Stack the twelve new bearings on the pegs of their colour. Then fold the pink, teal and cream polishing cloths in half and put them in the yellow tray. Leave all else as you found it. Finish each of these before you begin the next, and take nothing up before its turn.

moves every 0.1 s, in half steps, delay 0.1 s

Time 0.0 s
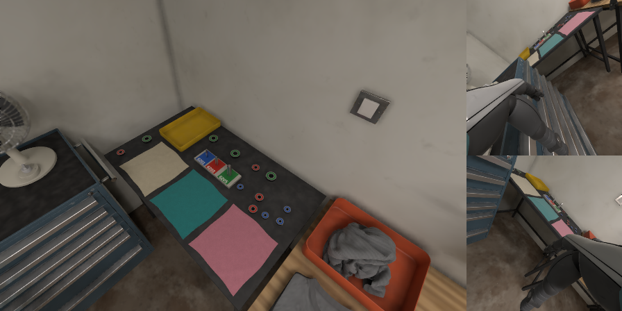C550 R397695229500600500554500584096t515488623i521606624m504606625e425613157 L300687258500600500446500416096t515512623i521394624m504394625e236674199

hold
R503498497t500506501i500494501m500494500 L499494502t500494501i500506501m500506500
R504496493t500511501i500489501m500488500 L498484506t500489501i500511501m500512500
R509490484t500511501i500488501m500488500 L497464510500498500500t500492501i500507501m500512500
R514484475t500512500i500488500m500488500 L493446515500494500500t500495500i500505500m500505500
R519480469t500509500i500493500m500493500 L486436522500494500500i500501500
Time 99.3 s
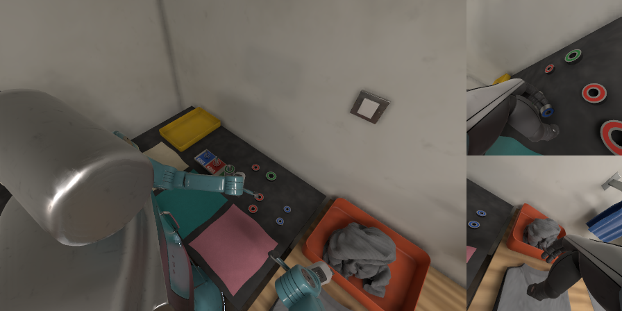C550 R555682283500600500593500536060t515509624i521584625m504584625e536604207 L507719382500600500488500401046t515483624i521423625m504422625e431677369

L501500490
L499500492
L498500490
L498500490
L498500493
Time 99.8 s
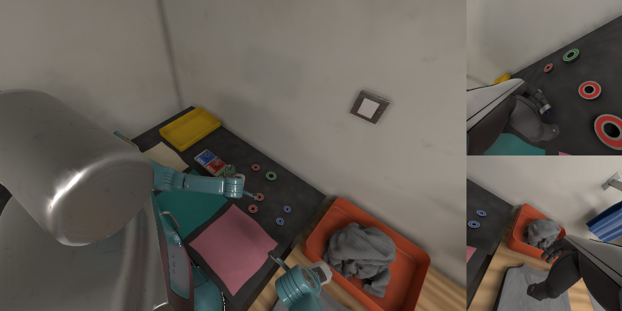C550 R555682283500600500593500536060t515509624i521584625m504584625e536604207 L506719379500600500488500401046t515483624i521423625m504422625e431677368

L500500497
hold
hold
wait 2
L499504510504500498500
L499508520507500498500
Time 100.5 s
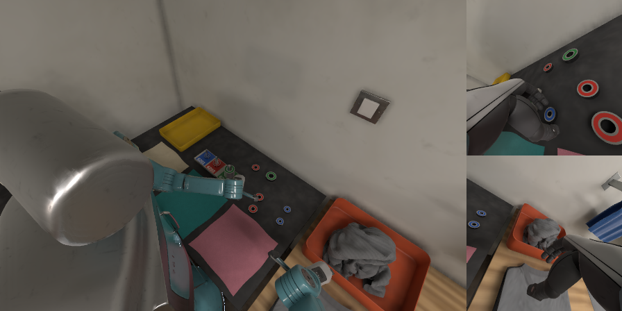C550 R555682283500600500593500536060t515509624i521584625m504584625e536604207 L506719379500600500488500401046t515483624i521423625m504422625e431677367

L497514516
L500516506e499498507
L500514500
L500512500
L500510500
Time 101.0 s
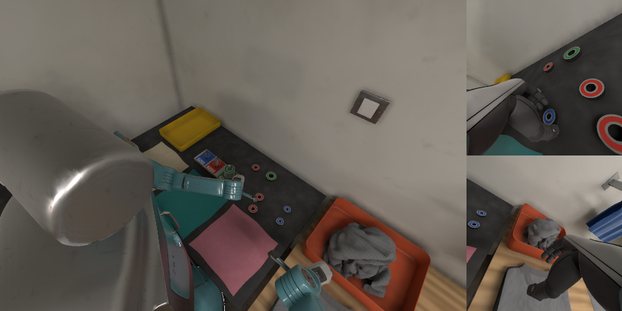C550 R555682283500600500593500536060t515509624i521584625m504584625e536604207 L506722382501600503488503401046t515483624i521423625m504422625e431677369

hold
L500504500
Lt500497500i500503500m500503500
Lt500491500i500509500m500508500
Lt500488500i500512500m500512500
Li500512500m500512500
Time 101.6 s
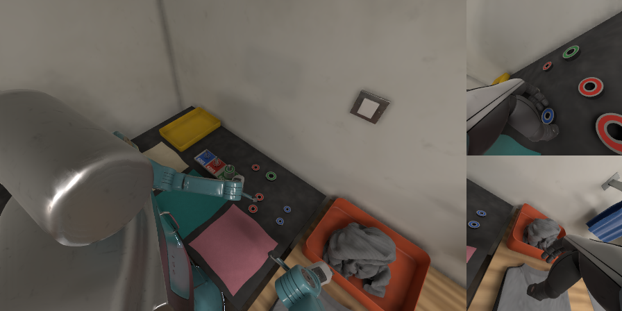C550 R555682283500600500593500536060t515509624i521584625m504584625e536604207 L506723381501600503488503401041t515482624i521426626m504426625e430677369

Lt501488500i500506500m500511500
Lt501488500i500506500m500505500
Lt501495499i500503499m500500499
Lt501490497i500506498m500501498
Lt501485495i500509496m500504497
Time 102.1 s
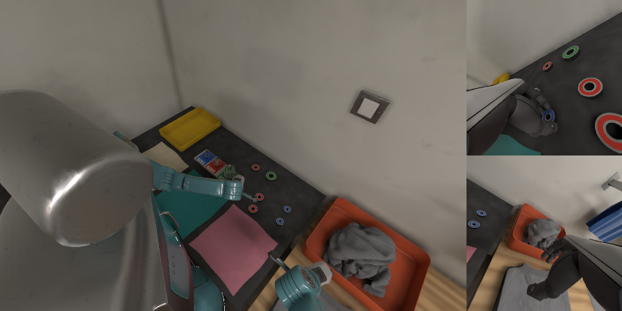C550 R555682283500600500593500536060t515509624i521584625m504584625e536604207 L506723381501600502488502401026t515477625i521436626m504436626e430677369

Lt502484495i500508497
Lt502483496i499509498m500505499
hold
hold
hold
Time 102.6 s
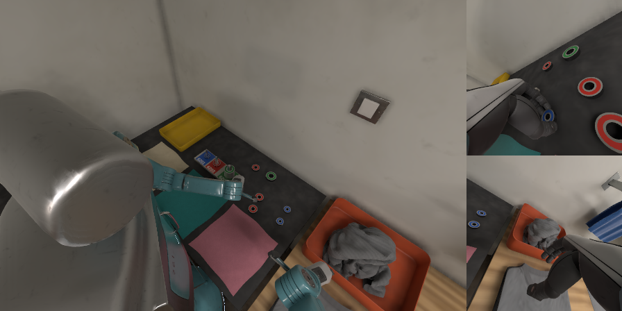C550 R555682283500600500593500536060t515509624i521584625m504584625e536604207 L506723381501600502488502401024t515477624i521438626m504437625e430677369

hold
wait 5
L499498502
L499492502
L502478501
L500466500
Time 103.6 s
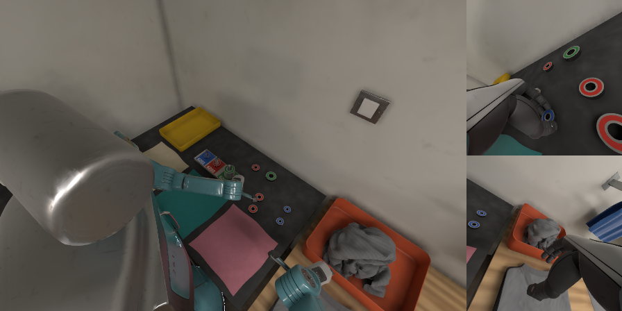C550 R555682283500600500593500536060t515509624i521584625m504584625e536604207 L506722382501600503488503401024t515476624i521437626m504437625e430677369

L500458500502510501500
L500452500502520501500t500484496i500510496m501505498
L499444502500526500500
L499436502500528500500
L497434503500530500500e488478542
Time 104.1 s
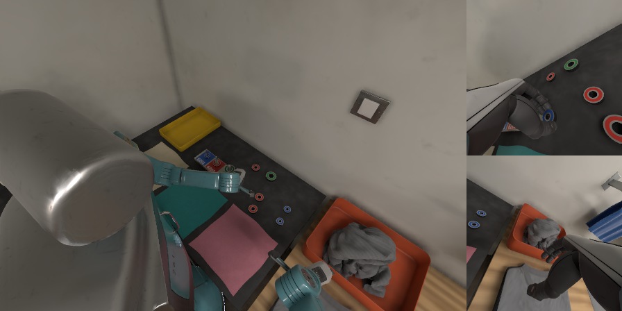C550 R555682283500600500593500536060t515509624i521584625m504584625e536604207 L506707382501600503471504404024t514476624i522438625m504436626e429675375

L493436508500532500500
L482446524500530500500
L470458538500524500500
L463476550500518500500
L457490556499512502500
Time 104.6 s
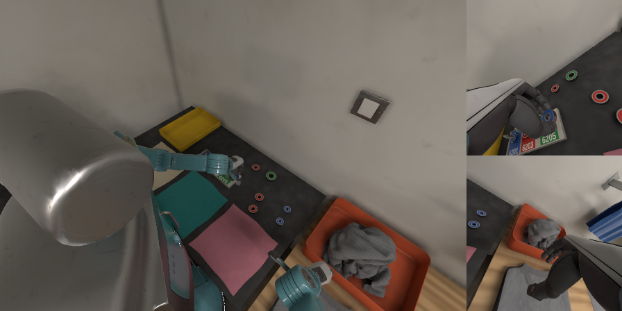C550 R555682283500600500593500536060t515509624i521584625m504584625e536604207 L502694388502600503450504414024t514476624i522438625m504436626e422669385

L453498560499508502500
L453500560500508500500
L453500560500508500500e430448535
L455500559500508500500e433442532
L455500559500508500500
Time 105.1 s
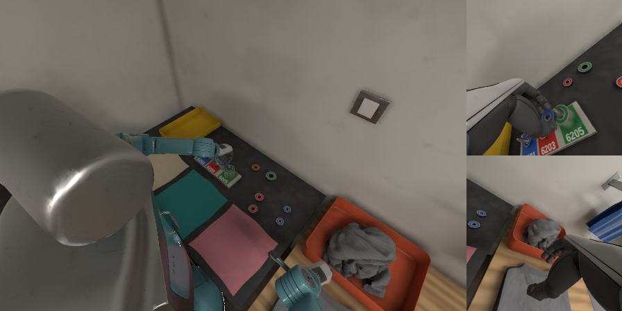C550 R555682283500600500593500536060t515509624i521584625m504584625e536604207 L490694404502600503443503418024t514476624i522438625m504436626e404658395

L455500559500508500500t502484497
L455500559500508500500
L455500559500508500500
L455500559500508500500
L453500557502508501500
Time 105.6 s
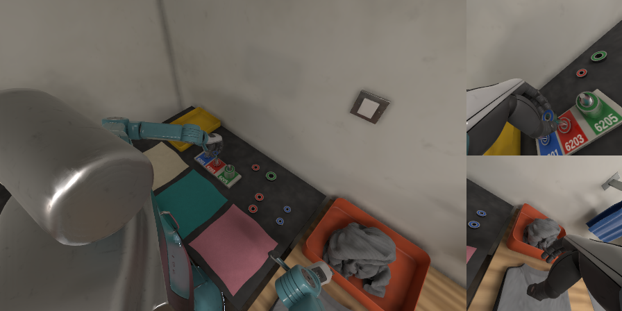C550 R555682283500600500593500536060t515509624i521584625m504584625e536604207 L477694421502600502436503424024t514476625i522438625m504436626e386640400

L452500559503508500500
L456504557501508498500
L465520547500506500500
L475536532
L487542515
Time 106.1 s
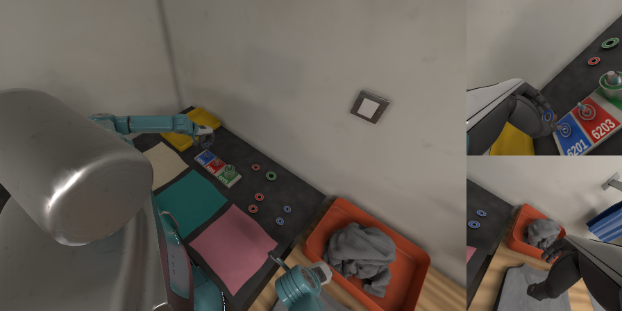C550 R555682283500600500593500536060t515509624i521584625m504584625e536604207 L467697433503600502431504428024t514476625i522438625m504436626e379636398

L496538505
L500526500
L500516500t503484496i499509498m500506498
Le502496504
L500502500
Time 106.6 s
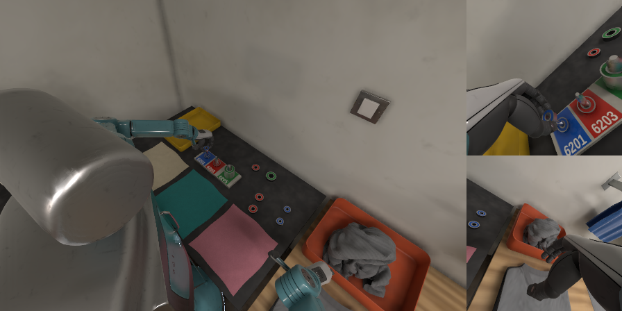C550 R555682283500600500593500536060t515509624i521584625m504584625e536604207 L466704435503600502431504427024t515476625i522437626m504436626e380639396

L500500500500502500500
hold
L500500500
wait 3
L498502499
L497506497t500485496i499511496
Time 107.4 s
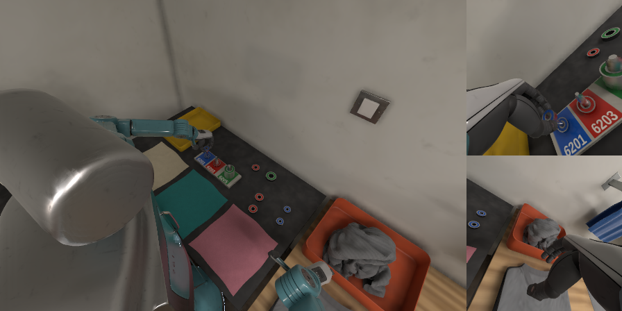C550 R555682283500600500593500536060t515509624i521584625m504584625e536604207 L466704435503600502431504428024t516476625i521437626m504436626e380638397

L497510497
L498510499
L500510500
L502510501
L500512500
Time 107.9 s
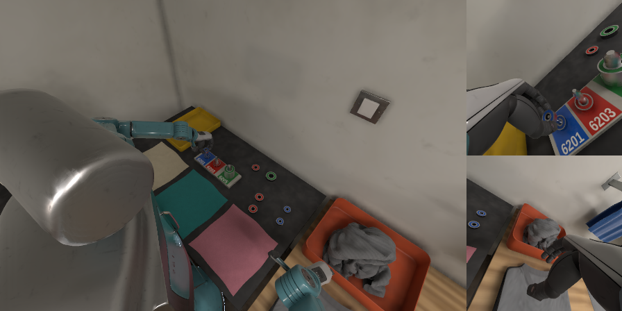C550 R555682283500600500593500536060t515509624i521584625m504584625e536604207 L466707434503600502431504428024t515476625i521438625m504437625e380640396

L500512500
L500510500
L500510500
L500512500
L500512500
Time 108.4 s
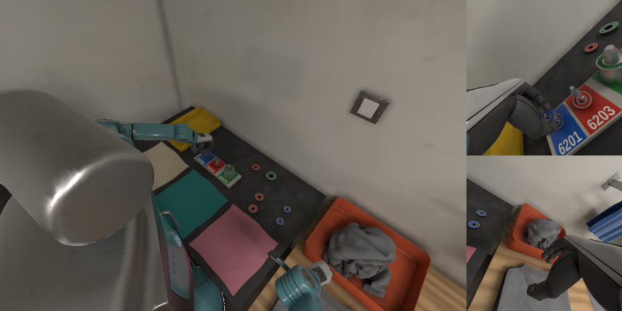C550 R555682283500600500593500536060t515509624i521584625m504584625e536604207 L466710434503600502431504428024t515476624i521438625m504437625e380642396

L500512500
L500510500t500484496i499509497
L500510500
L500510500
L500512500
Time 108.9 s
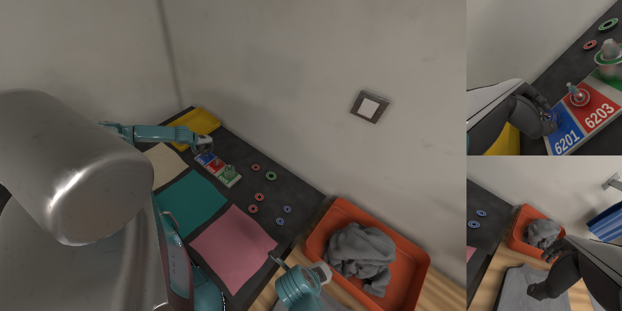C550 R555682283500600500593500536060t515509624i521584625m504584625e536604207 L466713434503600502431504428024t514476624i521437625m504437626e381643395

L498512499
L500510500
L500506500
L500504500
hold
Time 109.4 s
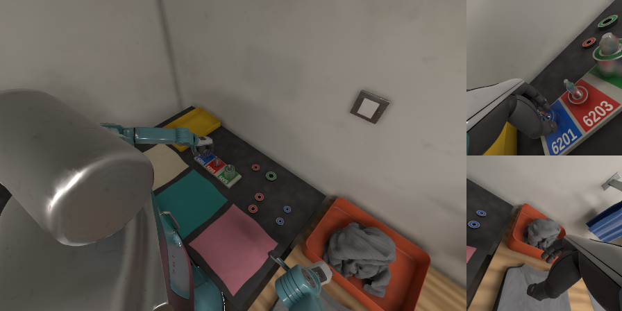C550 R555682283500600500593500536060t515509624i521584625m504584625e536604207 L466716434503600502431504428024t514476624i521437625m504437626e382645395

L500502500
hold
hold
Lt501488497i500507498m501505498
Lt500496499i500502499m500502499
Lt500501500i500499500m500499500
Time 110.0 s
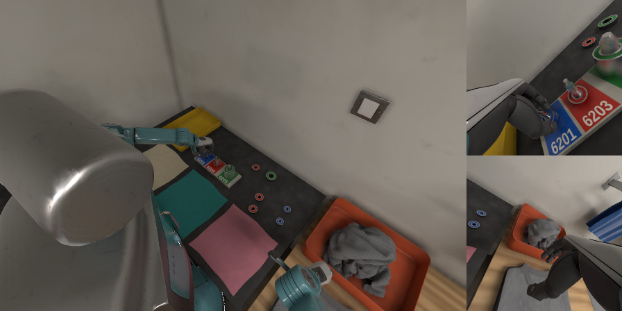C550 R555682283500600500593500536060t515509624i521584625m504584625e536604207 L466716434503600502431504428024t514476624i521437625m504437626e382645395

Lt500501500i500499500m500499500
Lt500502500i500498500m500498500
Lt500502500i500498500m500498500
Lt500505500i500493500m500492500
Li500491500m500491500
Lt501502500
Lt501499500
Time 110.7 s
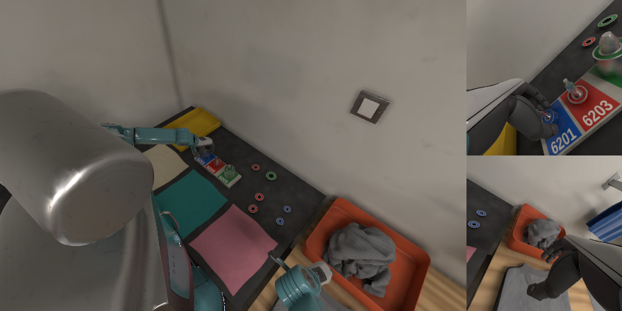C550 R555682283500600500593500536060t515509624i521584625m504584625e536604207 L466716434503600502431504428040t514482624i521428625m504427626e382645395

hold
hold
L500488500
L500472500
L500444500
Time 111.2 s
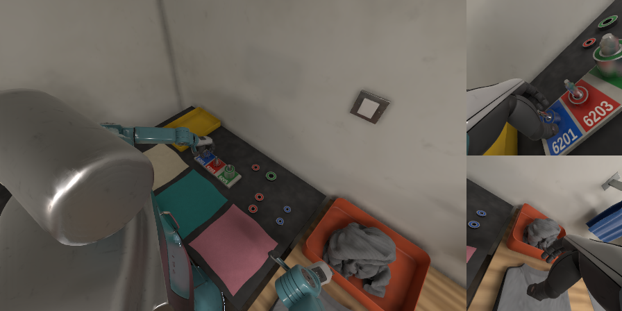C550 R555682283500600500593500536060t515509624i521584625m504584625e536604207 L466714434503600502431504428041t515481624i521426625m504425626e381644395

L501422498
L511414491
L521422479t500502500i500498500m500498500
L538444462499506502500t500503500i500497500e516474524
L554470446499510502500
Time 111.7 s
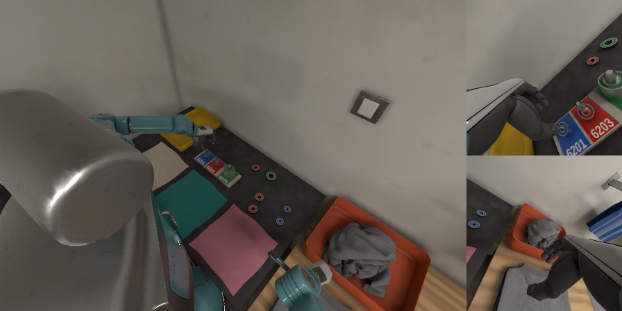C550 R555682283500600500593500536060t515509624i521584625m504584625e536604207 L469695431503600503430504428042t515482624i521425625m504424626e379637398

L563488438499512502500
L563496436500512500500
L563500436500510500500
L562502437500510500500
L563500438497510500500
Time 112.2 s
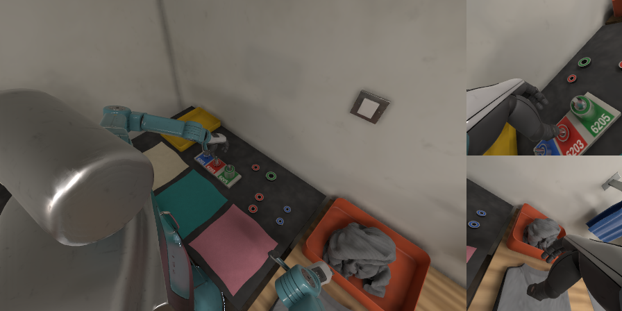C550 R555682283500600500593500536060t515509624i521584625m504584625e536604207 L486692413502600503423503436046t515484624i521423625m504423626e394637406

L565500434497512500500
L565500434500512500500
L565502434500510500500
L565502434498510499500
L563500436498510499500
